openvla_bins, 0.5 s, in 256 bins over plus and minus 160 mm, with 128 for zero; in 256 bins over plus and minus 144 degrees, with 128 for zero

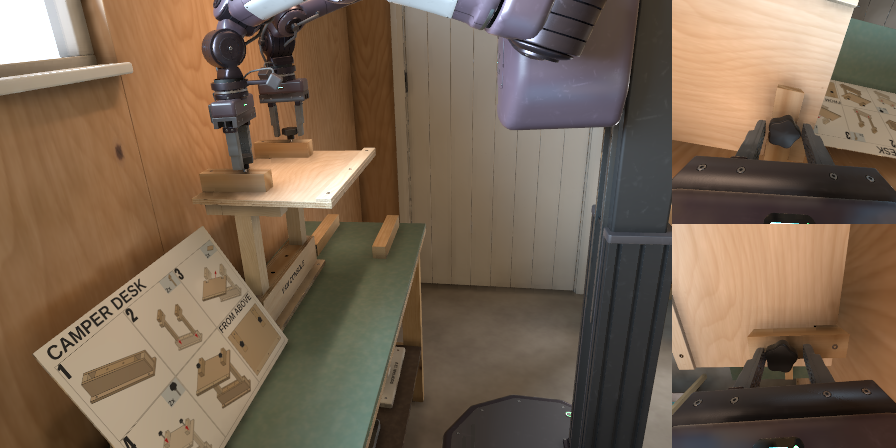R -116 -228 1201, 9 92 37, -97 0 24, 50. L -185 -127 970, 9 92 37, -16 38 -91, 48. Base. Camera 609, -9 -92 -37

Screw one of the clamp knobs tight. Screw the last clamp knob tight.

128 128 128 128 128 128 95 129 128 128 128 128 128 93 128 128 128
